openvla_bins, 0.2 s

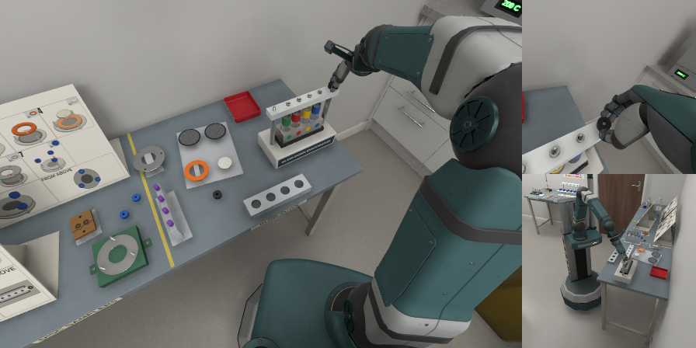R 215 -264 701, -29 37 88, 47 -75 47, 19, tips 10 31 123, 25 65 125, 7 65 124. Base. Camera 1462, 0 -53 -85

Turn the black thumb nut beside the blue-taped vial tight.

128 128 128 128 128 128 65 126 122 129 129 132 129 128 132 129 128 128 128
